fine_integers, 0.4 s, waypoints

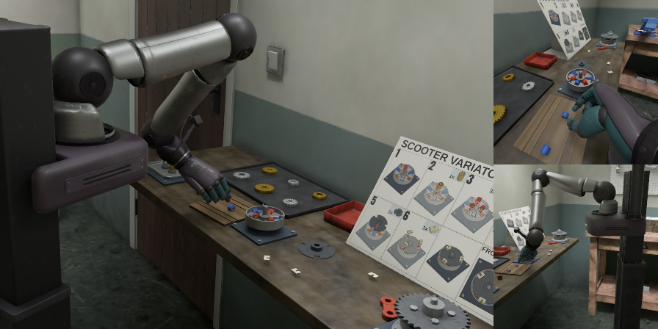R 505 -7 55, 56 -11 -82, -19 -98 0, 8, tips 15 31 124, 16 63 125, 6 43 74, -10 40 66, -22 39 59. Base. Camera -610 -820 624, 79 52 -33, 57 -82 7
50530,-720,5499,29264,-2832,9219,764,1482,3058,12403,1558,6326,12549,649,4317,7401,-1009,4023,6583,-2175,3919,5940,0,0,0

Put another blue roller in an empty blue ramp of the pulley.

50923,-933,5099,29239,-2877,9267,1081,1482,2758,12403,1458,6626,12549,568,4332,7396,-1014,4011,6527,-2111,3930,5769,4,-12,0
